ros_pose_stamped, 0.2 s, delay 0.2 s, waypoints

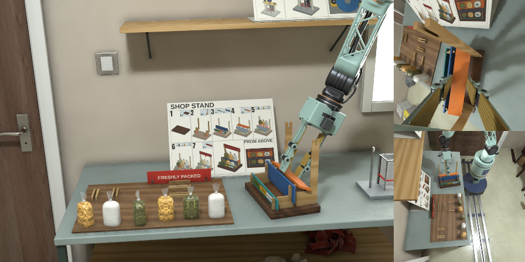R 113 -629 108, 48 -10 -87, -85 19 -49, 48. Base. Camera 1064 609 743, -41 -86 -31, -90 44 -3
pose: {position: {x: 0.1126, y: -0.6293, z: 0.1081}, orientation: {x: -0.605, y: 0.754, z: -0.197, w: 0.160}}
gripper: {position: 0.0476}
base: {forward: 0.0000, left: 0.0000, turn_left: 0.000}

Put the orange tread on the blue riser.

pose: {position: {x: 0.1161, y: -0.6311, z: 0.0941}, orientation: {x: -0.606, y: 0.754, z: -0.198, w: 0.156}}
gripper: {position: 0.0421}
base: {forward: 0.0003, left: -0.0001, turn_left: 0.000}
